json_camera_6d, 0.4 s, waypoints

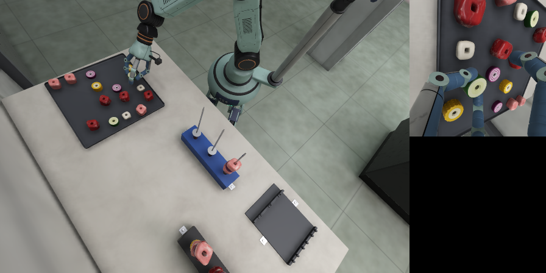R -302 -259 829, -41 77 49, -77 -1 -64, 57, tips 0 -9 145, 50 29 147, -37 22 148. Base. Camera 743, 16 -41 -90
{"arm": {"position": [-0.302, -0.259, 0.829], "rotation": [0.485, 0.639, -0.597, -0.770, -0.010, -0.637], "gripper": 0.057, "thumb": [0.000, -0.009, 0.145], "index": [0.050, 0.029, 0.147], "middle": [-0.037, 0.022, 0.148]}, "base": [0.000, 0.000, 0.000]}

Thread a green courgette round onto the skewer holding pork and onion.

{"arm": {"position": [-0.237, -0.240, 0.732], "rotation": [0.391, 0.730, -0.561, -0.816, -0.007, -0.577], "gripper": 0.042, "thumb": [0.000, -0.007, 0.144], "index": [0.050, 0.029, 0.147], "middle": [-0.030, 0.017, 0.147]}, "base": [0.000, 0.000, 0.000]}
